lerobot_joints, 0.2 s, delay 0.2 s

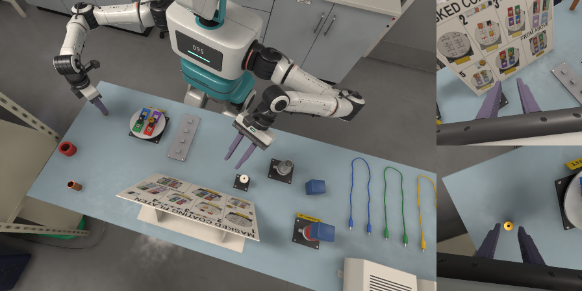R joints 83 59 -76 100 -92 98 -127, 465 -316 57, 0 0 -100, 21 98 0, 42. L joints 100 89 -72 136 -91 81 38, 412 317 190, 57 -10 -82, -18 -98 0, 36. Torso joints 285. Base. Camera 676 383 910, -36 -18 -92, -53 85 4
{"right_j1.pos": 83.0, "right_j2.pos": 58.6, "right_j3.pos": -76.0, "right_j4.pos": 100.1, "right_j5.pos": -92.1, "right_j6.pos": 98.3, "right_j7.pos": -127.2, "right_grip.pos": 32, "left_j1.pos": 99.5, "left_j2.pos": 88.9, "left_j3.pos": -71.8, "left_j4.pos": 136.1, "left_j5.pos": -91.3, "left_j6.pos": 81.2, "left_j7.pos": 38.4, "left_grip.pos": 28, "t1.pos": 284.7, "forward.pos": 0.0, "left.pos": 0.0, "turn_left.pos": 0.0}

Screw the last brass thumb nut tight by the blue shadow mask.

{"right_j1.pos": 79.0, "right_j2.pos": 59.0, "right_j3.pos": -77.5, "right_j4.pos": 100.3, "right_j5.pos": -94.8, "right_j6.pos": 94.0, "right_j7.pos": -127.5, "right_grip.pos": 32, "left_j1.pos": 99.5, "left_j2.pos": 88.9, "left_j3.pos": -71.8, "left_j4.pos": 136.1, "left_j5.pos": -91.3, "left_j6.pos": 81.2, "left_j7.pos": 38.4, "left_grip.pos": 28, "t1.pos": 284.8, "forward.pos": 0.0, "left.pos": 0.0, "turn_left.pos": 0.0}
